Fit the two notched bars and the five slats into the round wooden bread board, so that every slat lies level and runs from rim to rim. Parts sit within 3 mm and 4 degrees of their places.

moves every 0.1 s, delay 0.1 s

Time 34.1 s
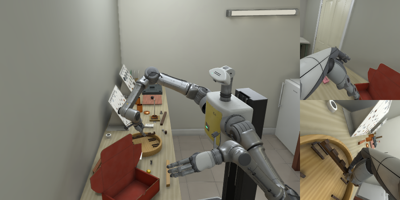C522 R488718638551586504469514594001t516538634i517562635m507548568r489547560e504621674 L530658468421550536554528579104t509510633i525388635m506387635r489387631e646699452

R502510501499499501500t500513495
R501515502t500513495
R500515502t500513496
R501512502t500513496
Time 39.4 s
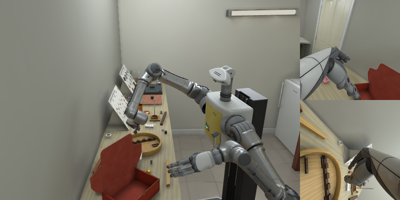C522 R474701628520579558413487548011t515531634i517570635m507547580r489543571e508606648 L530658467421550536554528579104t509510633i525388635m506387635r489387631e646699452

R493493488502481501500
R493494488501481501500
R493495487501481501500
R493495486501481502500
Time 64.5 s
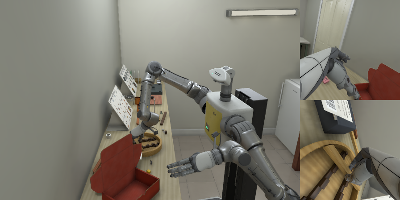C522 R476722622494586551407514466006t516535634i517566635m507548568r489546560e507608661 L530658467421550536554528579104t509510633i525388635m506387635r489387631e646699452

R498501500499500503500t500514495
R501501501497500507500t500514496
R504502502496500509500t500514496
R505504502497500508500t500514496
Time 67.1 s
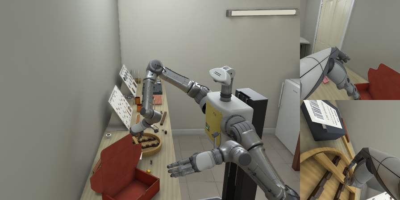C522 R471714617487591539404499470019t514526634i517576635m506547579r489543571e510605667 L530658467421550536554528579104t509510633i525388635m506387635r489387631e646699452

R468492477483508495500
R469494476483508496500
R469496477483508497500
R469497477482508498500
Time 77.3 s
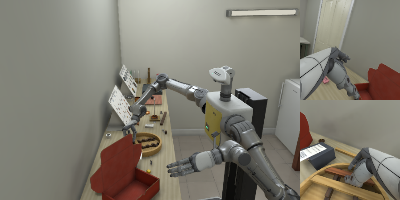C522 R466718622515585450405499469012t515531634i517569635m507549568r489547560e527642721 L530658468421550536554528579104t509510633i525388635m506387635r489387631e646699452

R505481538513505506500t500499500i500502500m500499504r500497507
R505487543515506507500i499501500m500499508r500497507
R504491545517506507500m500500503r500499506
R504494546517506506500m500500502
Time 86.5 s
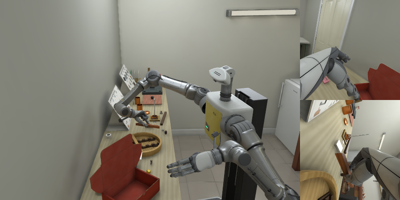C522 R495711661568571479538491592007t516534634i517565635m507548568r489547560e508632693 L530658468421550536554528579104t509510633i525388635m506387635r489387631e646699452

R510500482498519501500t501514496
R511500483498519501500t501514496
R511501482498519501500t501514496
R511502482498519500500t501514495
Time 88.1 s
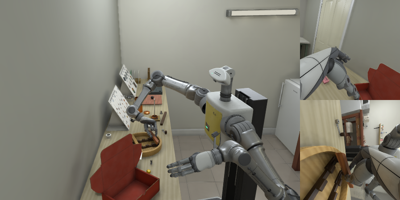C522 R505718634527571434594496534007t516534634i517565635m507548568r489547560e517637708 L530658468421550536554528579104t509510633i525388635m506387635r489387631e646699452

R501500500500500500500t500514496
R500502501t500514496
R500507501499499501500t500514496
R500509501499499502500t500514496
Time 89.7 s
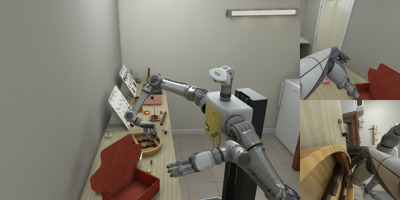C522 R505725634535569437593485535006t516534634i517565635m507548568r489547560e512643704 L530658468421550536554528579104t509510633i525388635m506387635r489387631e646699452

R501499501500500500500t500514496
R500499501t500514496
Rt500514496
Rt500507498i501494498
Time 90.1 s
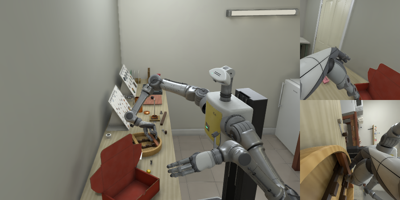C522 R505725634535569437593485534006t516534634i517565635m507548568r489547560e512643704 L530658468421550536554528579104t509510633i525388635m506387635r489387631e646699452

R500499500t500499500i500499500
Ri500501500
Rt500499500
Ri500501500
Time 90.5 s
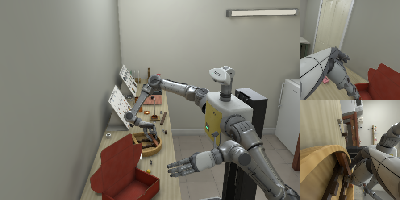C522 R505725634535569437593485535009t516532634i517567635m507548568r489547560e512643704 L530658468421550536554528579104t509510633i525388635m506387635r489387631e646699452

Rt500499500
Rt500498500i500502500
R501494501
R501483503t500499500
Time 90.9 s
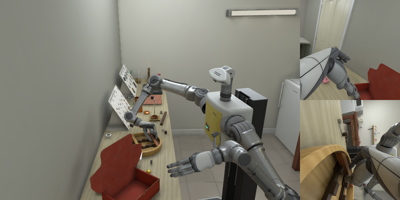C522 R505725634535569437593485535011t515531634i517569636m507548568r489547560e512643704 L530658468421550536554528579104t509510633i525388635m506387635r489387631e646699452

R504478514500501501500i500502500m500500502r500498504
R510482531499503503500m500499508r500497507
R514486546499500505500m500499506r500497507
R514487553502494506500i499500500m500497505r500499506
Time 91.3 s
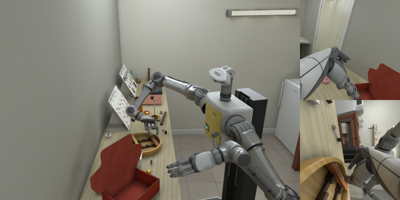C522 R508717645530570436594489533012t515531634i517571636m507547574r489544567e522637715 L530658468421550536554528579104t509510633i525388635m506387635r489387631e646699452

R513487552505489507500m500498504r500500504e524481519
R512488549506485508500m500499504r500500503
R512489545507483508500
R511491541508482507500m500501502
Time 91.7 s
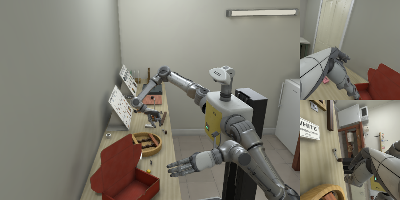C522 R513713664532577445588496547011t515530634i516571636m507545577r489543571e531631721 L530658468421550536554528579104t509510633i525388635m506387635r489387631e646699452

R509492537507482507500
R508493534507482507500m500501502
R508494531507482508500
R508495529506482508500
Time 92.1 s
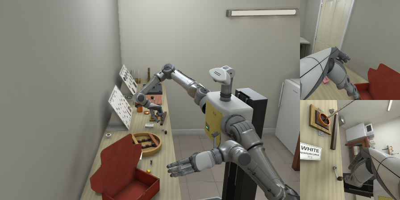C522 R517710680535585462574500567012t515530634i516571636m507546579r489543571e539627726 L530658468421550536554528579104t509510633i525388635m506387635r489387631e646699452

R508495527506482508500m500501501
R507496525506482508500
R507497524505481508500
R507497523504481508500
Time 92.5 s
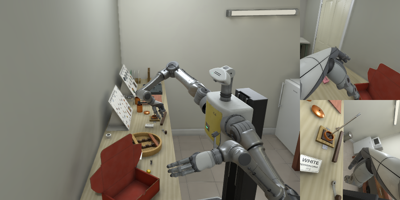C522 R520709693532592479551502586012t515530634i516571636m507547580r489543571e549625732 L530658468421550536554528579104t509510633i525388635m506387635r489387631e646699452

R506498521504482508500
R506499520504483508500
R506499519504482508500
R506499519503482509500
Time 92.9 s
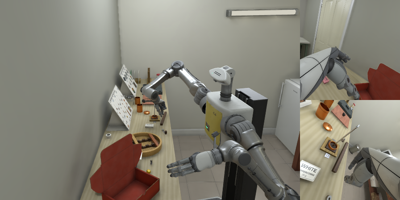C522 R523708703524597491527502596012t515530634i516571636m507547580r489543571e559625736 L530658468421550536554528579104t509510633i525388635m506387635r489387631e646699452

R506499518502482509500
R506500517502483509500
R506501516502483509500
R505501515501483509500e542515512
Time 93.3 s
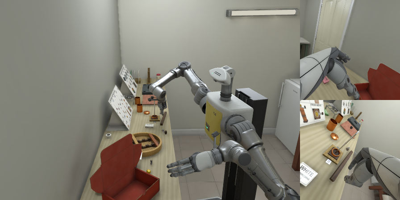C522 R524709710513599499501501600012t515530634i516571636m507547580r489543571e575628741 L530658468421550536554528579104t509510633i525388635m506387635r489387631e646699452

R505501515500482509500e546518509
R505502514500482509500e551518508
R506502515500483509500
R505502514499483509500
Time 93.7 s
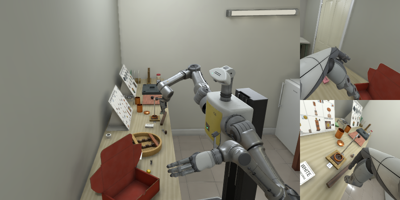C522 R525710716500600500475500597012t515530634i516571636m507547580r489543571e596636744 L530658468421550536554528579104t509510633i525388635m506387635r489387631e646699452

R505503513498483509500
R505504512498482509500e557510491
R504504512498482510500e555499487
R504504512497483509500e549494484
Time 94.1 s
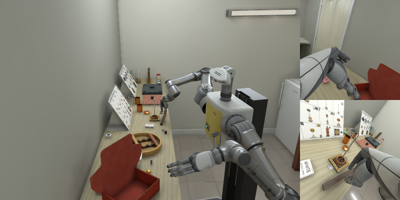C522 R526711721488599496451497587012t515530634i516571636m507547580r489543571e620639741 L530658468421550536554528579104t509510633i525388635m506387635r489387631e646699452

R504504512496483509500e540478482
R503504512496483509500e523457481
R503505511495482509500e506446481
R502506510494482508500e498456485
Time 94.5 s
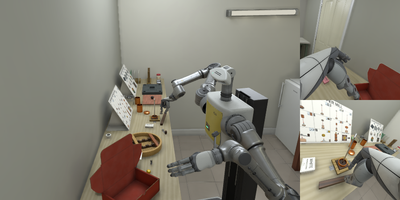C522 R527713726478597487430494572012t515530634i516571636m507547580r489543571e630625733 L530658468421550536554528579104t509510633i525388635m506387635r489387631e646699452

R502506510494483508500e493467489
R502506511494483508500
R501507510494483508500
R500507510493483508500
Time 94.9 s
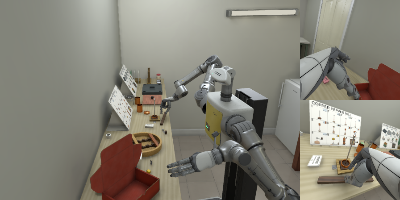C522 R528716729473593474415490552012t515530634i516571636m507547580r489543571e622611730 L530658468421550536554528579104t509510633i525388635m506387635r489387631e645699452

R500509509493483507500
R500509508492483506500
R500509507493485506500
R500508506494487505500
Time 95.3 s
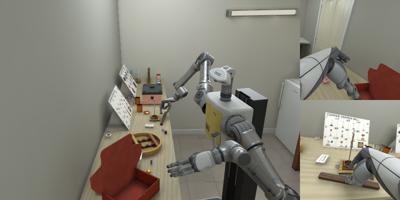C522 R527719732473587458406486531012t515530634i516571636m507547580r489543571e607609733 L530658468421550536554528579104t509510633i525388635m506387635r489387631e645699452

R500508505495489505500
R500508504496491504500
R500506502498495503500
hold
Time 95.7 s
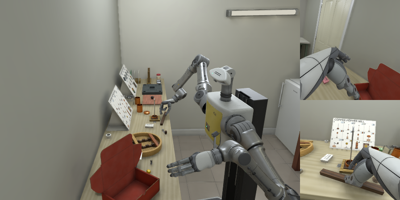C522 R527723733474583450404482519012t515530634i516571636m507547580r489543571e601614737 L530658468421550536554528579104t509510633i525388635m506387635r489387631e646699452

R501500500500500501500
hold
hold
R502505500t499498500i500502500
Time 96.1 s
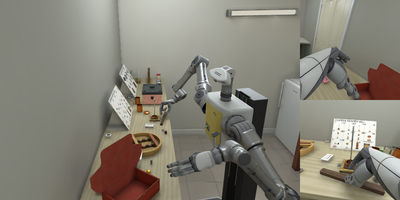C522 R527723733474582450404481519012t515530634i516571636m507547580r489543571e601614737 L530658468421550536554528579104t509510633i525388635m506387635r489387631e645699452

R503511500
R502514500
R501513501e495510505
R501511500
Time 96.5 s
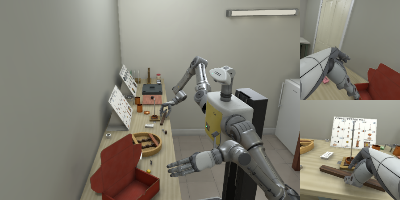C522 R528728733474582450404481519015t515528634i516573636m507547580r489543571e598618739 L530658468421551536554528579104t509510633i525388635m506387635r489387631e645699452

R501508500
R501504500
hold
Rt500498501
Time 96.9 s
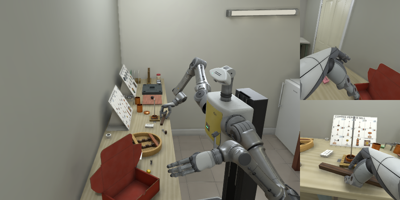C522 R528730733474582450404481519014t515530634i516573636m507547580r489543571e597619740 L530658468421550536554528579104t509510633i525388635m506387635r489387631e646699452

hold
Rt500500501i500497500
Rt500503501i500494500
Rt500504500
Rt501505500i501494500
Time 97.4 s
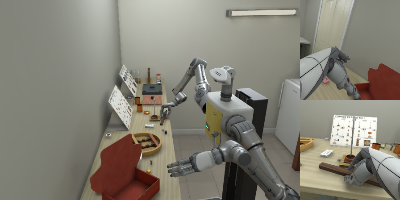C522 R528730733474582450404481519011t515531635i516569636m507547580r489543571e597619739 L530658468421550536554528579104t509510633i525388635m506387635r489387631e646699452

Rt500502499i500497499
Rt500507498i501492498m500500498r500500499
Rt501512497i502488496m500500496r500500497
Rt501515496i502486495
